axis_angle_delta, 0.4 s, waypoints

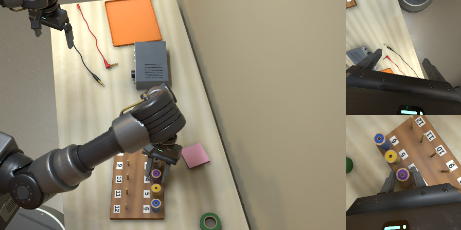R 320 -486 42, -50 -3 -87, -5 100 0, 42. L 527 -27 257, 0 0 -100, 0 100 0, 110. Camera -275 -755 1290, 54 21 -81, 40 -91 4

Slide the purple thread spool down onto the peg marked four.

right position: 0.0 0.0 1.0; rotation: 0.28 -0.93 0.21 0.7; gripper: 5.3
left position: 0.0 0.0 0.0
